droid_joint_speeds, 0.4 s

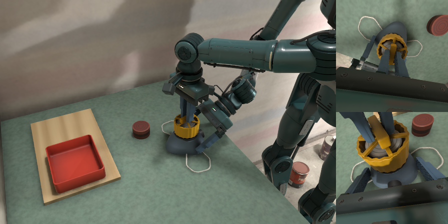R joints 21 8 -51 85 -23 -56 57, 546 -16 27, 82 8 -56, 9 -100 0, 107. L joints 78 -3 -91 45 -99 82 67, 562 -15 114, 0 1 -100, 31 -95 -1, 14. Torso joints 507. Base. Camera 840 606 649, -26 -75 -61, -94 33 0

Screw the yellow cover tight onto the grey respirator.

[0.00, 0.00, 0.00, 0.00, 0.00, 0.00, 0.00, 0.14, 0.00, 0.00, -0.01, -0.01, 0.00, 0.00, -0.09, 1.00, 0.000, 0.000, 0.000, 0.000]
